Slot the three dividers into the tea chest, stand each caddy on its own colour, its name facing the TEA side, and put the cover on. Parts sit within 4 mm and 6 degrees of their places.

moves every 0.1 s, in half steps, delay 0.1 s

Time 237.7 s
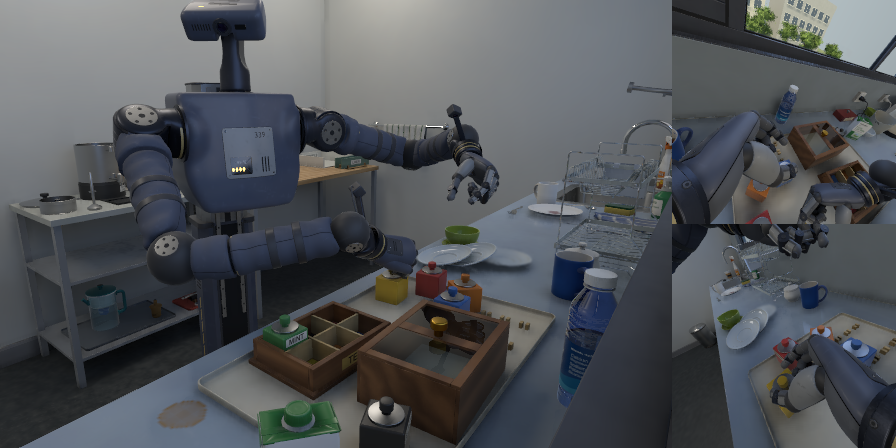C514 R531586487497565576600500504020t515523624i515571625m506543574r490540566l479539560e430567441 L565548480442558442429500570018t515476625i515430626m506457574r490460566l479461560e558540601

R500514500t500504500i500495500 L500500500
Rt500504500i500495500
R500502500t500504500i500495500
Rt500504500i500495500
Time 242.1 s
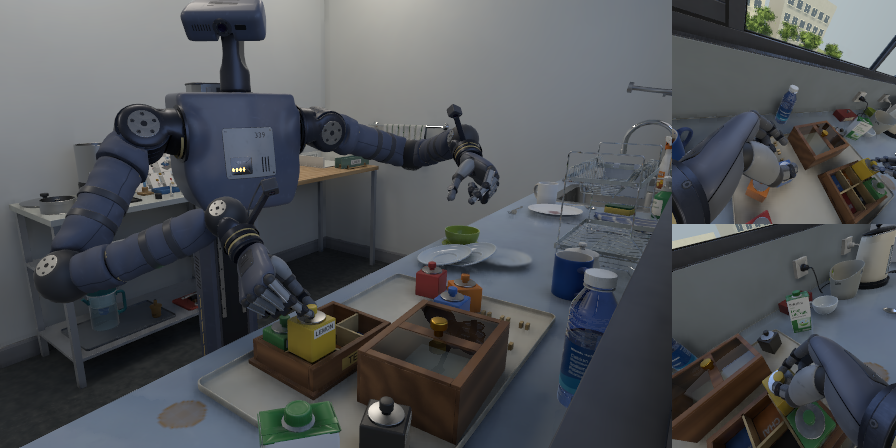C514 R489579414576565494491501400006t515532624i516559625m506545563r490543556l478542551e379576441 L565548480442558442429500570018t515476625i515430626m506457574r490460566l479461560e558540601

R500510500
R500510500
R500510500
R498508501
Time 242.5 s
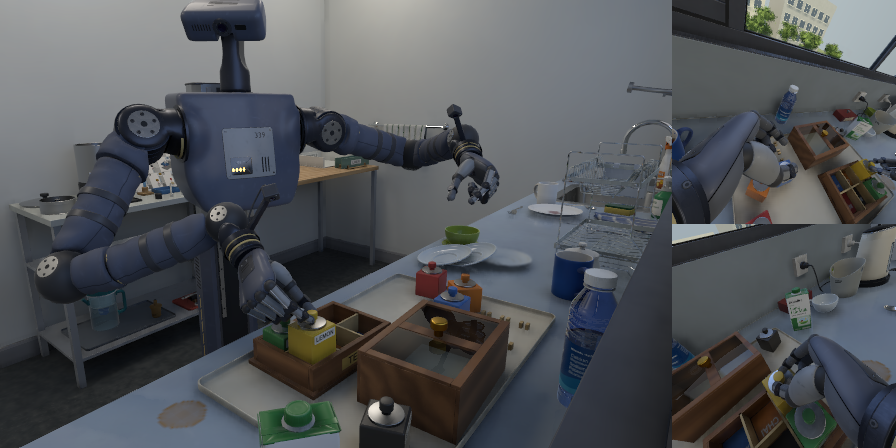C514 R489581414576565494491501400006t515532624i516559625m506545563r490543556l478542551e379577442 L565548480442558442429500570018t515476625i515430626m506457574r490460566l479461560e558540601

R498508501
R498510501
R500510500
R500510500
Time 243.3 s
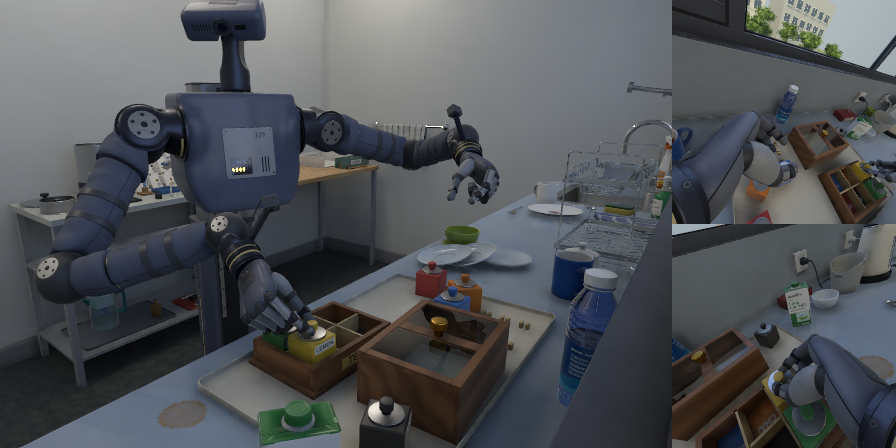C514 R489586414576565494491501400005t515532624i516559625m506545563r490543556l478542551e378578443 L565548480442558442429500570018t515476625i515430626m506457574r490460566l479461560e558540601

R500508500
R500508500
hold
R499502503
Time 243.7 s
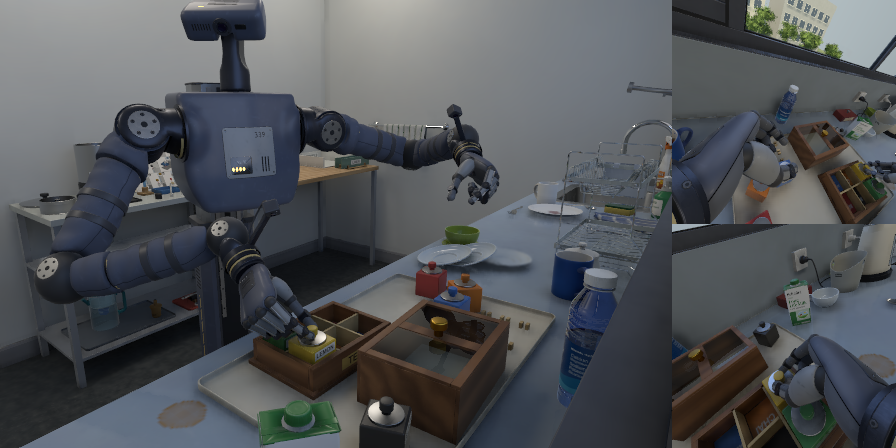C514 R489588414576565493491501400005t516533624i515560626m506545563r490543556l478542551e377578444 L565548480442558442429500570018t515476625i515430626m506457574r490460566l479461560e558540601

hold
hold
Rt501508498i501491497
R500496500t500503499i500497499
R500494500t500499500i500501500
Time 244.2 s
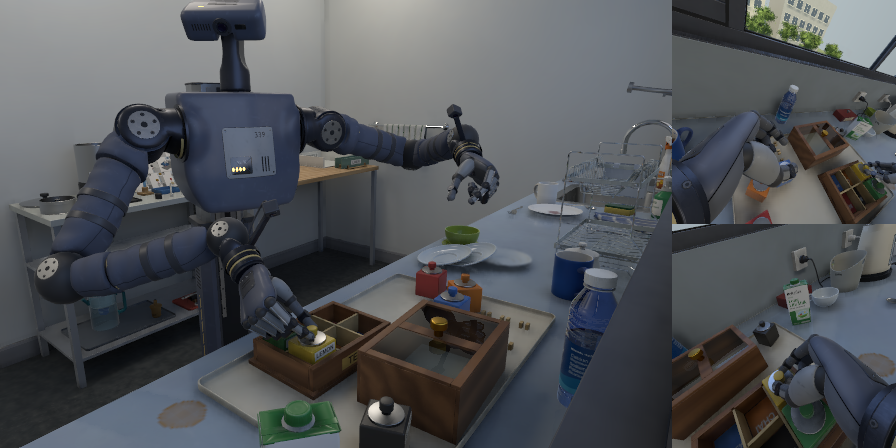C514 R489588414576565493491501400005t516532624i515560626m506545563r490543556l478542551e377578444 L565548480442558442429500570018t515476625i515430626m506457574r490460566l479461560e558540601

R500488500t500498500i500502500
R500476500499500498500t501497500i500503500
R505464491t500496500i499504500
R520464462498496496500t500488500i500512500m500498503r500500503l501498503
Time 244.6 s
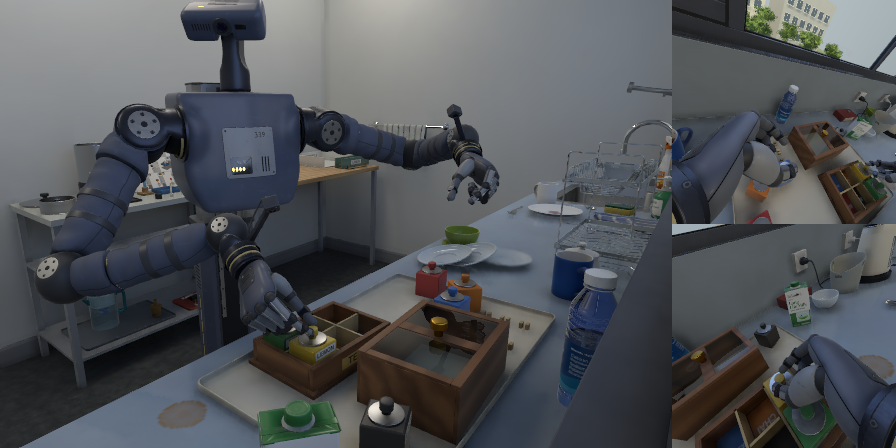C514 R489585414576565493491501400009t516530624i516562626m506545563r490543556l478542551e378578443 L565548480442558442429500570018t515476625i515430626m506457574r490460566l479461560e558540601

R537472432499494494500t500490500i500511500m500499503r500499504l500499503e527476468
R550484411500492491500t500493500m500499507r500498507l500499504e535476466
R558494399500492489500m500499507r500499504e541478470
R560500396498492490500m500500506r500500503e549476471
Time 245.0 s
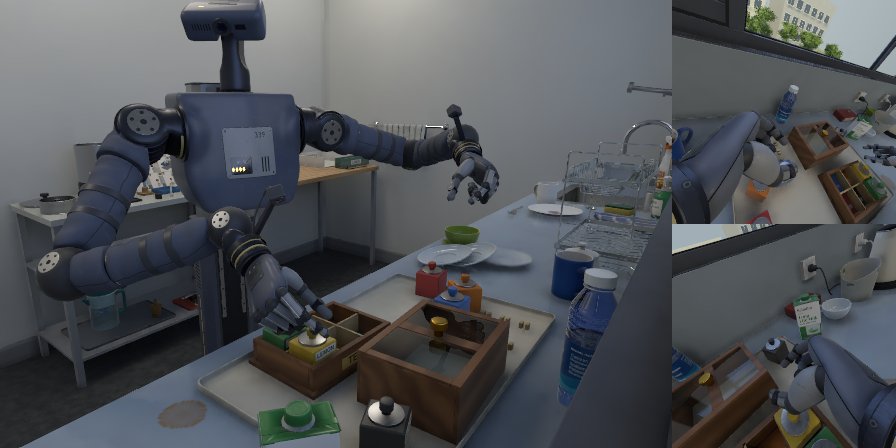C514 R497579401579561496495501400025t516519624i515574626m506544567r490541560l478541554e384573437 L565548480442558442429500570018t515476625i515430626m506457574r490460566l479461560e558540601

R559500397498490490500m500501504r500500502l501498503
R553504404500492489500
R545510416499494492500m500500501r500500502l501499503
R530518445498496495500r500500502
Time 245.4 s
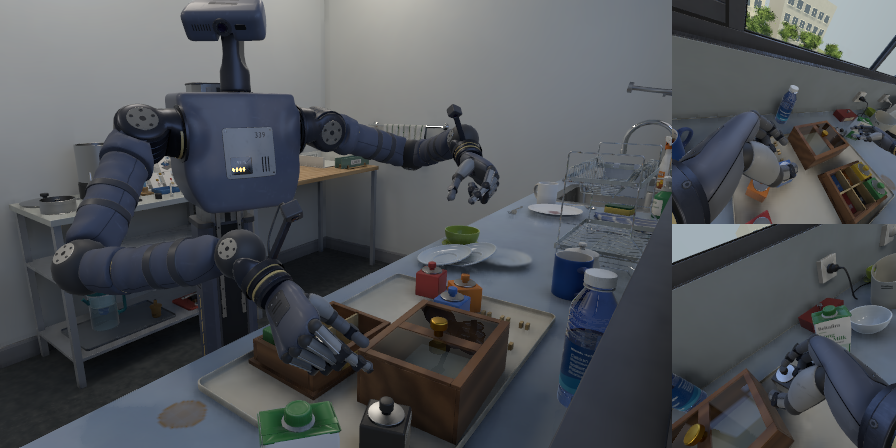C514 R511579377584554502502500400026t515518624i515575626m506544574r490541564l478539558e398567431 L565548480442558442429500570018t515476625i515430626m506457574r490460566l479461560e558540601

R514522474
R505516491
hold
hold
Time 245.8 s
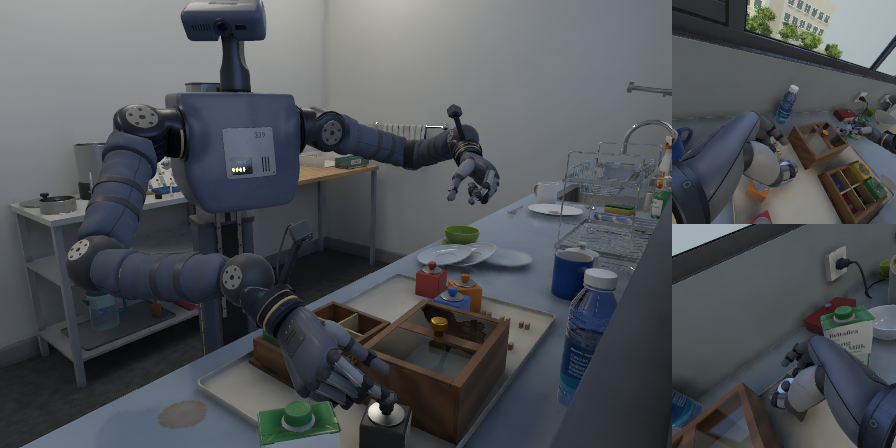C514 R514582371585553503504500400026t515518624i515575626m506544574r490541566l479539559e401566431 L565548480442558442429500570018t515476625i515430626m506457574r490460566l479461560e558540601

hold
R500512500502500499500t500505500i500494500
R500522500
R500528500i500494499
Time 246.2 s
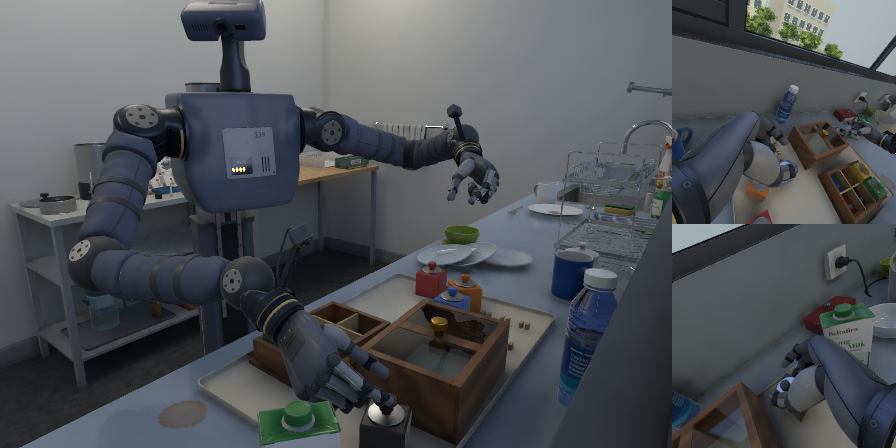C514 R514584371585553503503500400022t516521624i515572626m506543574r490541566l479539559e401567431 L565548480442558442429500570018t515476625i515430626m506457574r490460566l479461560e558540601

R500530500t500503500i500494499e502506504
R501524502t500503500i500495500
R500514500t499503500
R500508500t500504500i500496500
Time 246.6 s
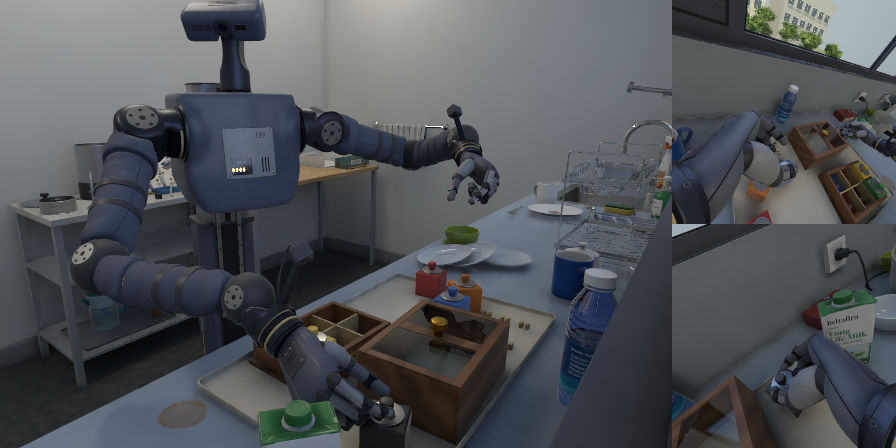C514 R515589371585553503503500400015t516525624i516565625m506543574r490541566l479539559e401568432 L565548480442558442429500570018t515476625i515430626m506457574r490460566l479461560e558540601

Rt500504500i500495500
Rt500504500i500495500
Rt499504500i500495500
Rt500504500i501495500
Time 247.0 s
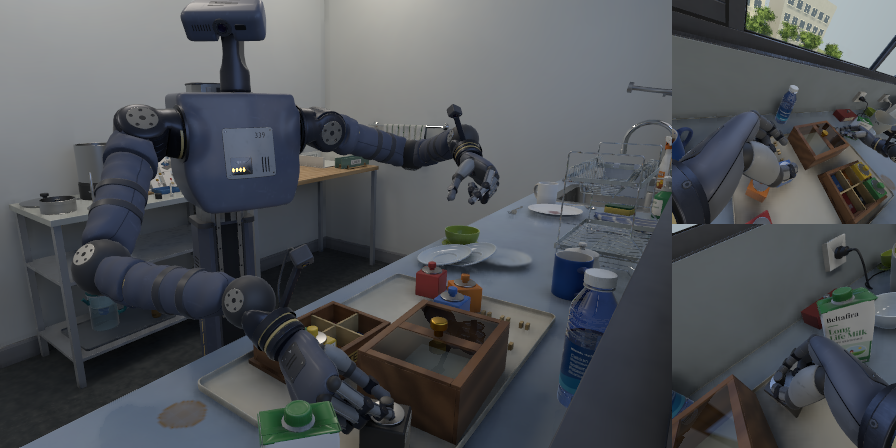C514 R515590371585553503503500400008t515529624i516560626m506543574r490541566l479539559e402568432 L565548480442558442429500570018t515476625i515430626m506457574r490460566l479461560e558540601

Rt500501499i500498499
Rt501505498i501494497m500500499r500500499l500500499
R500496500t501510497i502490496m500500497r500500497l501500497
R500480500t501511497i502490497
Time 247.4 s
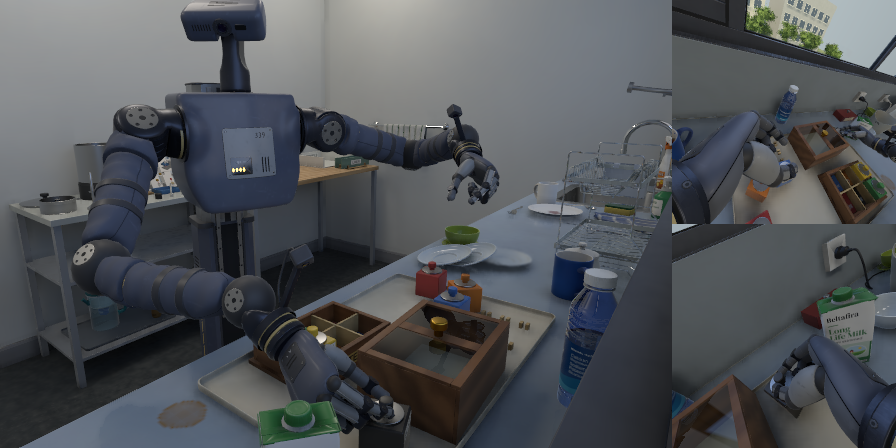C514 R515590371585553503503500400006t515530624i516558625m506544573r490541565l479539558e402568432 L565548480442558442429500570018t515476625i515430626m506457574r490460566l479461560e558540601

R499460503500502500500m500500497r500500497l501501497
R496434511500504500500m500500497r500500497l501501497
R490414522500508500500m500500497e486486489
R480410548500512500500m500500497r500500497l500500498e479494497
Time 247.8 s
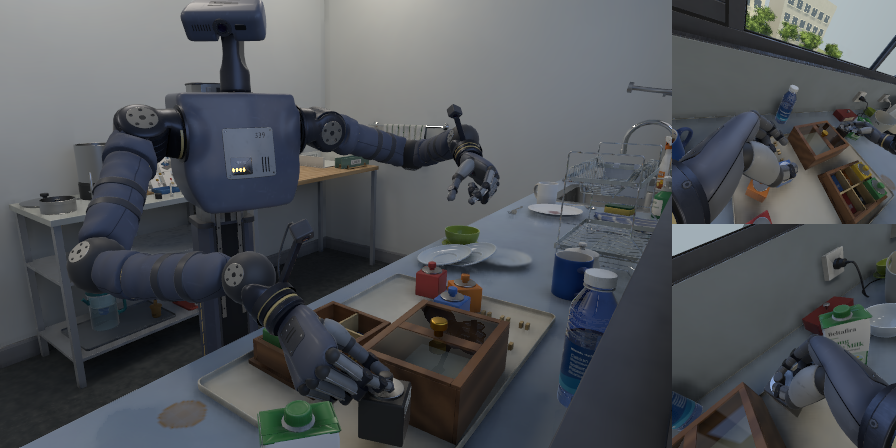C514 R514579373585553501501500400006t515530624i516558625m506544569r490541561l479540555e401567431 L565548480442558442429500570018t515476625i515430626m506457574r490460566l479461560e558540601

R468420576500516500500e475510507
R461442599500518500500m500500497r500501497l500501498e475524518
R456464612500518500500e480532524
R455482615500518500500t502510498m500500497r500501498e485536531
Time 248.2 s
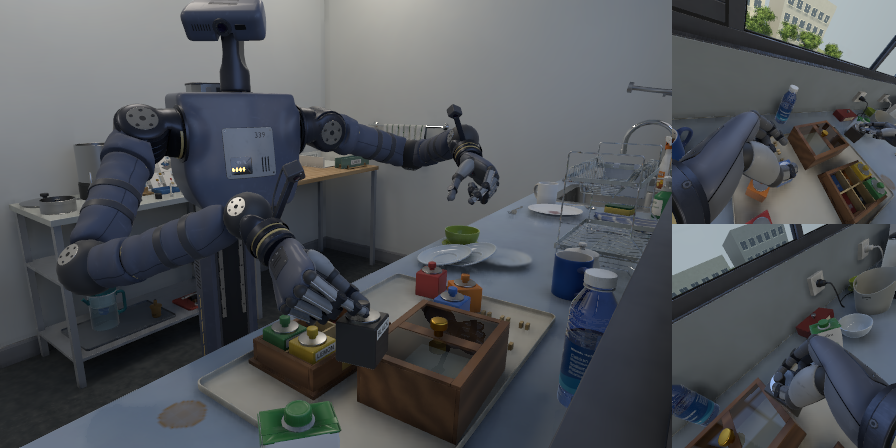C514 R507564390584553490489500401006t515530624i516558625m506544566r490541558l479540552e396569432 L565548480442558442429500570018t515476625i515430626m506457574r490460566l479461560e558540601

R454494617500520500500r500501498l500501499e496538535
R455498619500520500500e504540538
R455504619501518502500m500501499r500501499e512540541
R456516616503516501500e513542547
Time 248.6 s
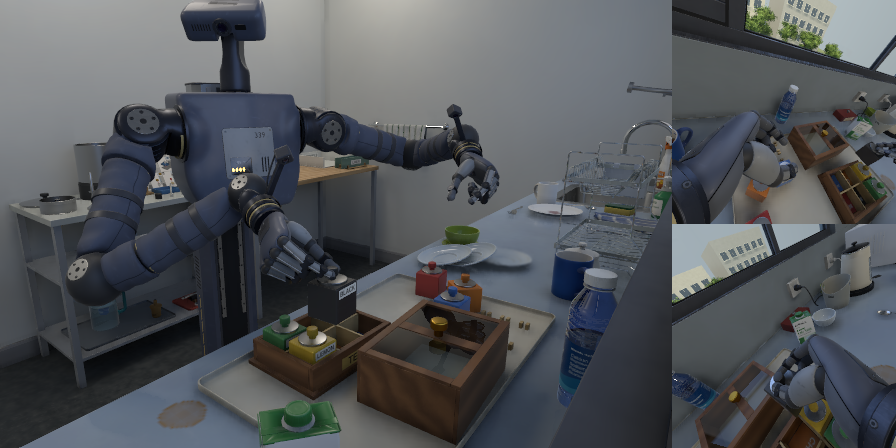C514 R495563418582553476472500404006t516530624i516558625m507544564r490542556l478541551e395579442 L565548480442558442429500570018t515476625i515430626m506457574r490460566l479461560e558540601

R459530609502514499500e508542551
R473548580500512500500e495536546
R485560549500508500500e484526538
R494556520501504502500
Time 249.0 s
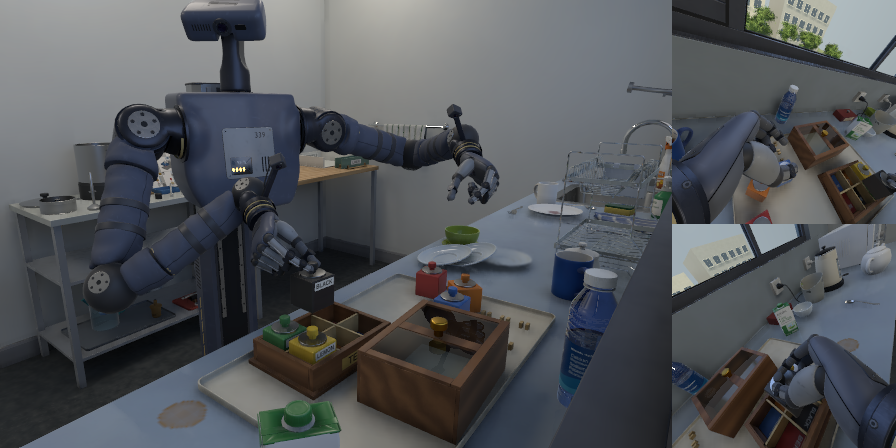C514 R489570435580552470464500407006t516530624i516558625m507545563r490543556l478541551e395585449 L565548480442558442429500570018t515476625i515430626m506457574r490460566l479461560e558540601

R498540505
R500520500
hold
hold
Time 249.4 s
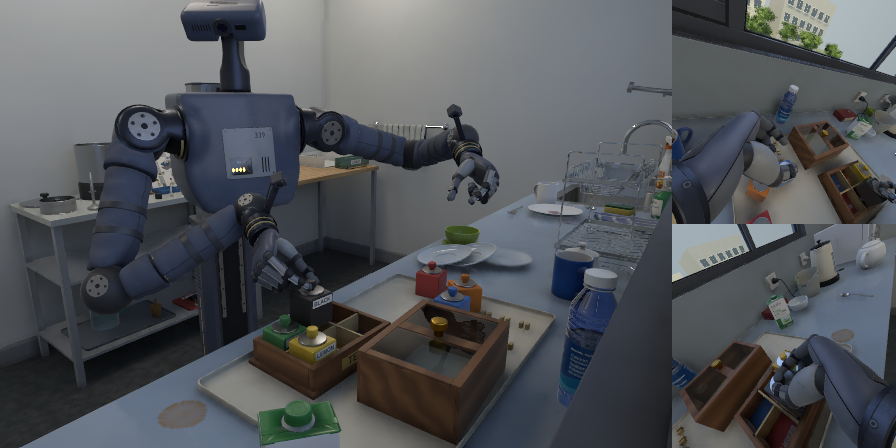C514 R488577436579553469463500407006t516530624i516558625m507545563r490543556l478541551e391588453 L565548480442558442429500570018t515476625i515430626m506457574r490460566l479461560e558540601

hold
R500500500500498500500
R497504499500496500500
R497508499500496500500
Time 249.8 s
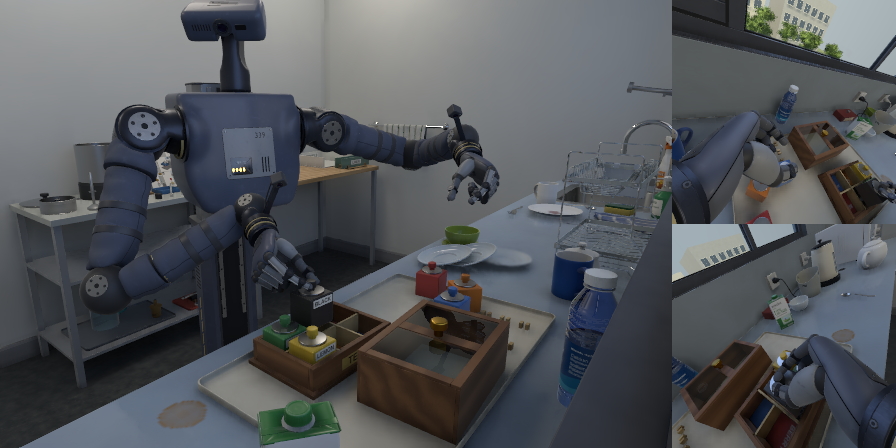C514 R488577436579553470464500407006t516530624i516558625m507545563r490543556l478541551e391588453 L565548480442558442429500570018t515476625i515430626m506457574r490460566l479461560e558540601

R499510498
R500512500
R500510500t502511497
R498510501
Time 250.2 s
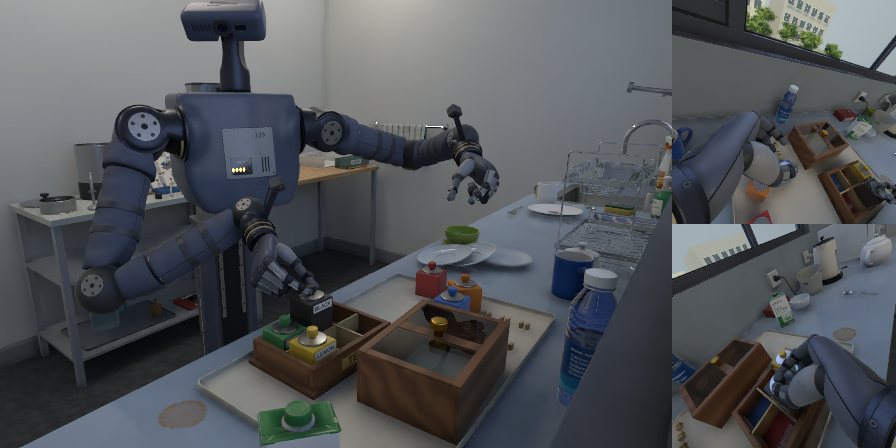C514 R488580436579553471465500406006t516531624i516558625m507545563r490543556l478541551e388588454 L565548480442558442429500570018t515476625i515430626m506457574r490460566l479461560e558540601

R498510501
R500510500
R500508500
R500510500
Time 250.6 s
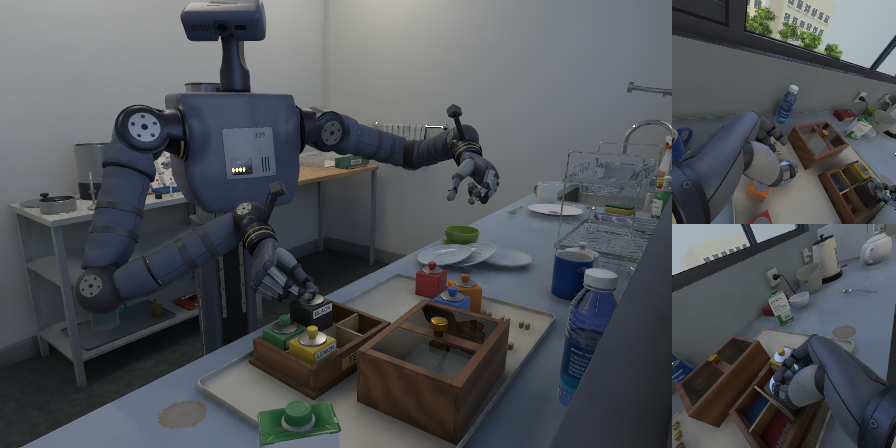C514 R488582436579553471465500406006t516531624i516558625m507545563r490543556l478541551e388588454 L565548480442558442429500570018t515476625i515430626m506457574r490460566l479461560e558540601

R500510500
R500510500
R498510501e495496498
R498510501
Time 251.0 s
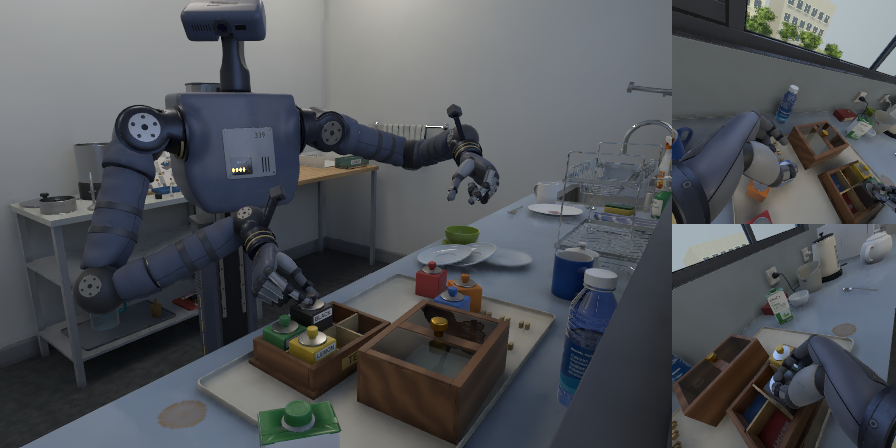C514 R488584436579553471465500406006t516531624i516558625m507545563r490543556l478541551e387588455 L565548480442558442429500570018t515476625i515430626m506457574r490460566l479461560e558540601

R500508500
R500510500
R500510500
R500510500
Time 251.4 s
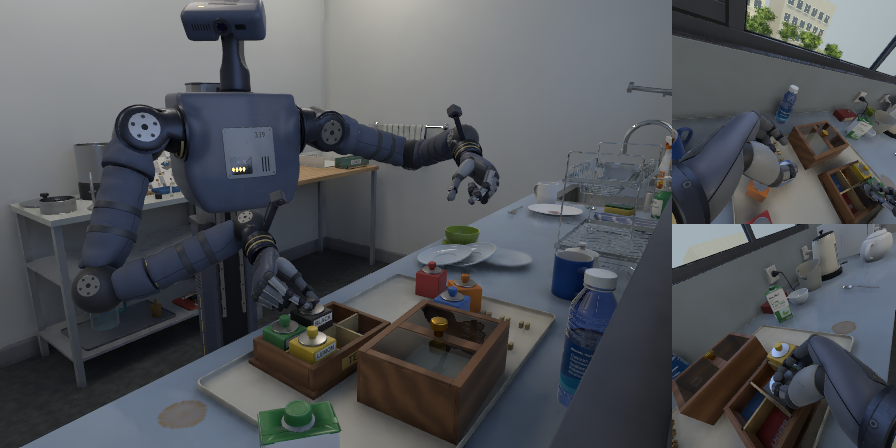C514 R488586436579553471465500406006t516531624i516558625m507545563r490543556l478541551e386588455 L565548480442558442429500570018t515476625i515430626m506457574r490460566l479461560e558540601

R500508500
R500506500
hold
hold
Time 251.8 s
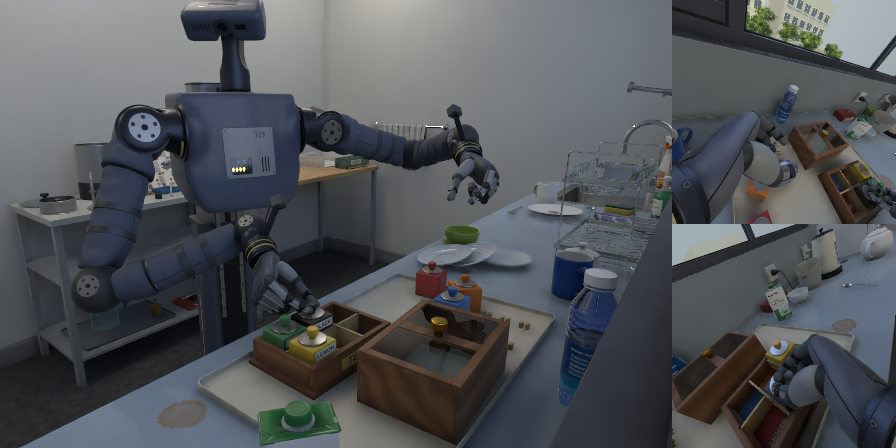C514 R488588436579553471465500406006t516531624i516558625m507545563r490543556l478541551e385588456 L565548480442558442429500570018t515476625i515430626m506457574r490460566l479461560e558540601

R498500501
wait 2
R500498500t502508498i501493498
R500496500t501503499i500498499
R500494500t500499500i500501500
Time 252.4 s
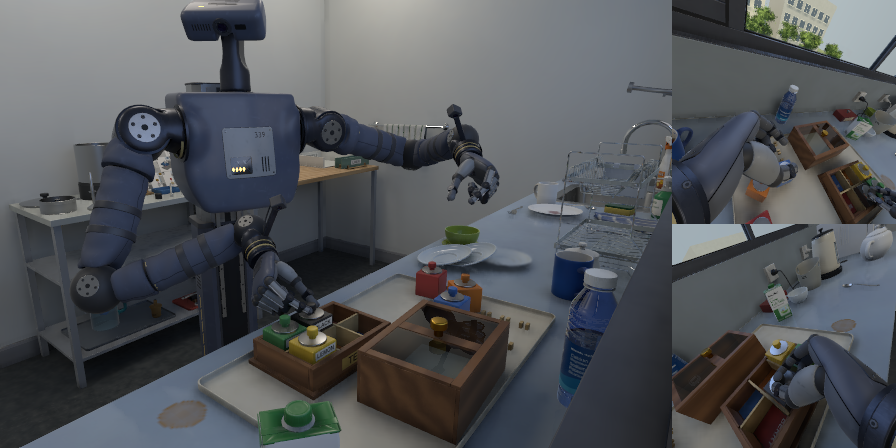C514 R488588436579553471465500406006t516530624i516559625m507545563r490543556l478541551e385588456 L565548480442558442429500570018t515476625i515430626m506457574r490460566l479461560e558540601

R500490500t500498500i500502500
R503474501500498500500t500497500i500503500
R509460505501492502500t500496500i500504500e520492480
R536460517501482508500t499489500i499513500m500498503r500499502l500500503e543488474
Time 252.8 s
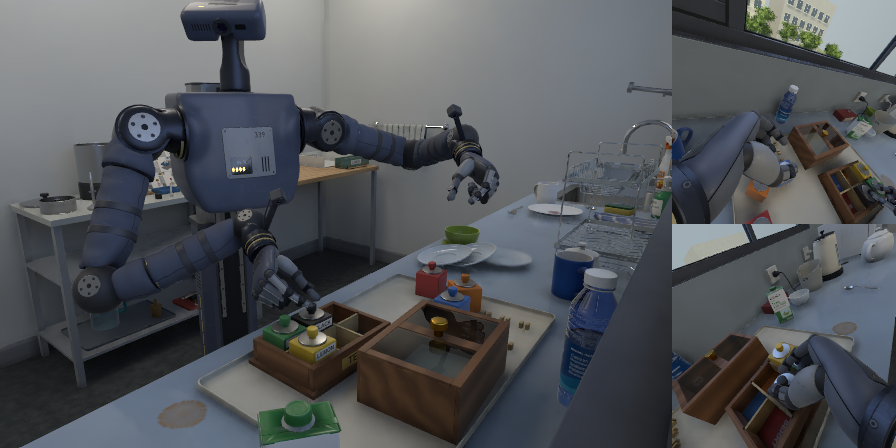C514 R488584436580553472467500406011t516528624i516562625m507545563r490543556l478541551e386588455 L565548480442558442429500570018t515476625i515430626m506457574r490460566l479461560e558540601

R566468529503472512500t499491500i499512500m500497505r500498506l500499503e565488475
R587480537503462516500i499509500m500499509r500499505l501498506e572484474
R593490541502454519500e571478472
R593494541500452520500m500501505r500500502l500500503e568472471
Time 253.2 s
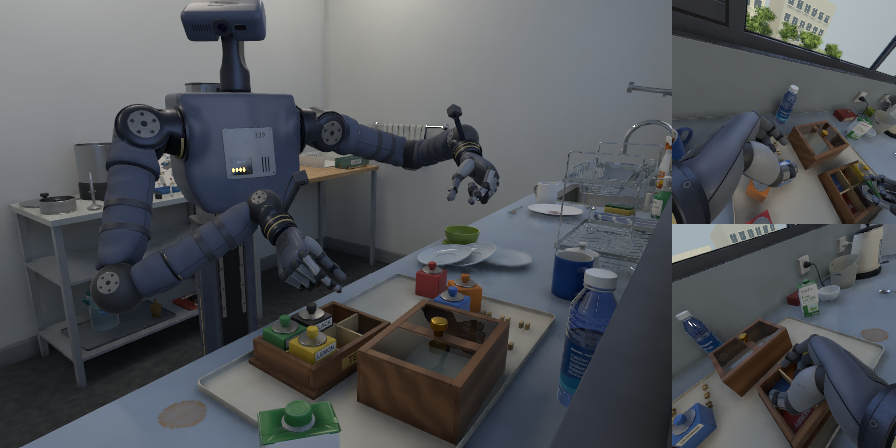C514 R503578444578562492490500401025t515518624i515574625m507542571r490541561l479540556e398585449 L565548480442558442429500570018t515476625i515430626m506457574r490460566l479461560e558540601

R591496540498450521500r500500502l500500502e568466471
R590498538498450521500r500500502e569460473
R588498539497448521500r500500502e570454475
R588498539492448521500l500500501e574450480
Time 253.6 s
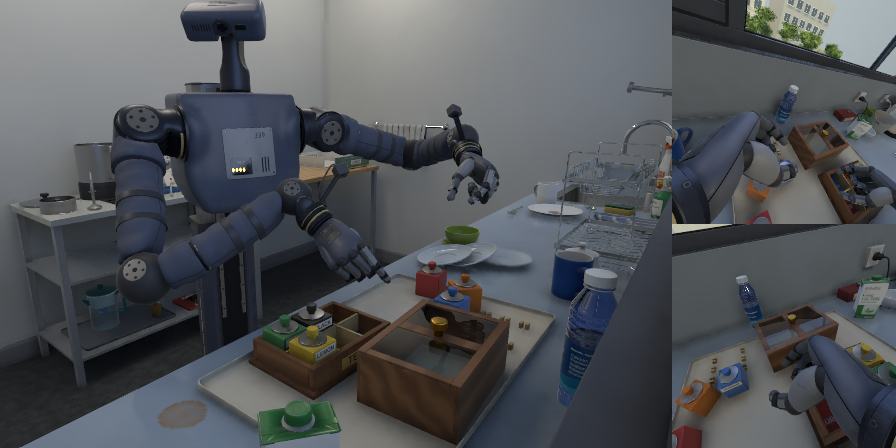C514 R523578453565573518526500404026t515518624i515575625m507543574r490541564l479539559e414578443 L565548480442558442429500570018t515476625i515430626m506457574r490460566l479461560e558540601

R590498538491448519500r500500502e579446486
R591498540490448518500r500499501e583444493
R592498544488450517500e586442505
R596498547485452516500e592426509
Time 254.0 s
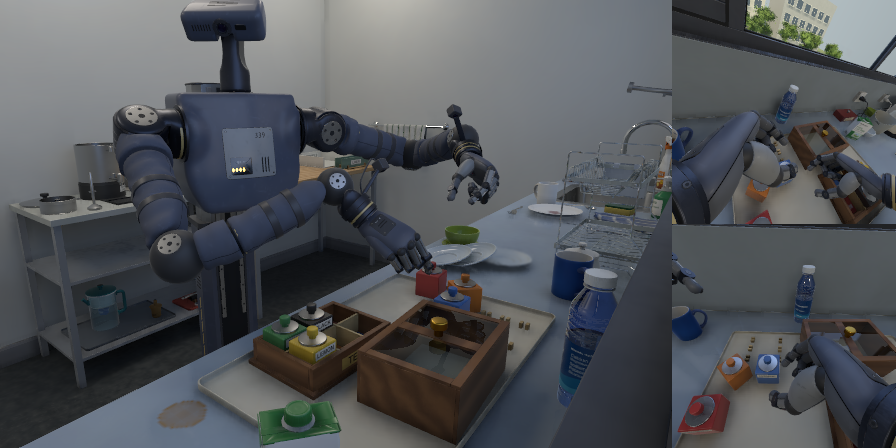C514 R542578463543584534562500421026t515518624i515575625m507543574r490540566l478539559e431566440 L565548480442558442429500570018t515476625i515430626m506457574r490460566l479461560e558540601

R598500548486454513500e593400506
R592504544487458510500e588394515
R583506537488466508500e580408532
R557514525491478504500e556438532
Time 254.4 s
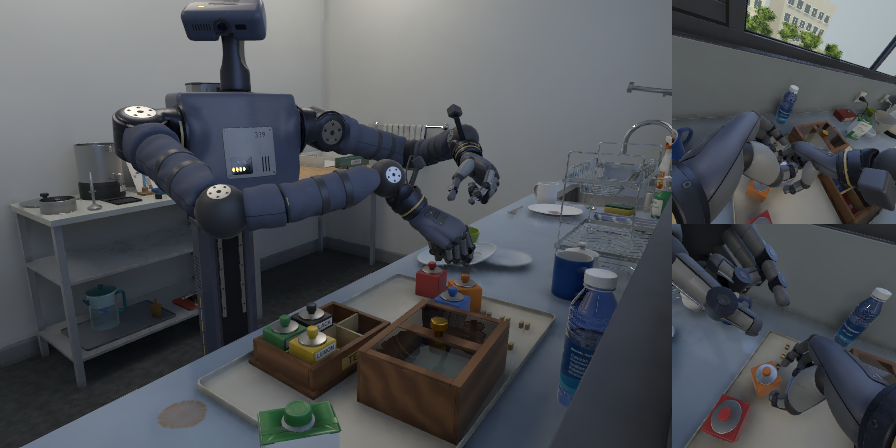C514 R562579474523591536584501446026t515518624i515575625m507543574r490540566l478539559e451547443 L565548480442558442429500570018t515476625i515430626m506457574r490460566l479461560e558540601

R532522512495488502500e528470523
R512516503e511488510
R502506499
hold
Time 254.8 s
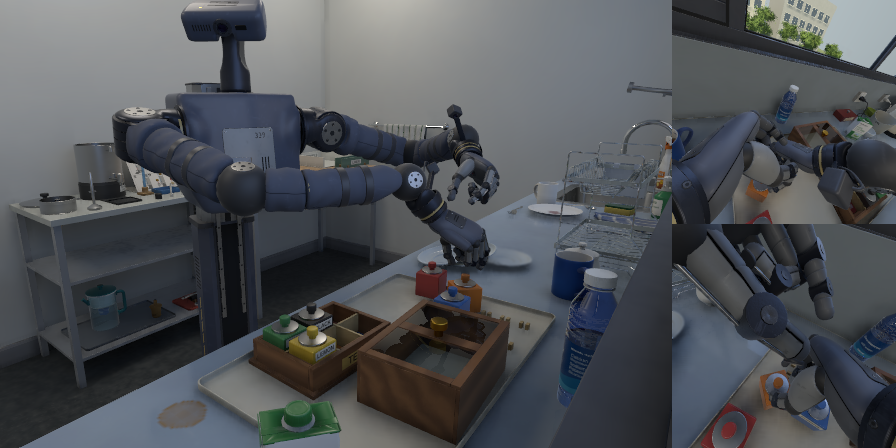C514 R568582476518592535588501453026t515518624i515575625m507543574r490540566l478539559e460538448 L565548480442558442429500570018t515476625i515430626m506457574r490460566l479461560e558540601

hold
R500510500t500504500i500496500
R499520498499500498500t500505500i500495500
R501528497i500495500
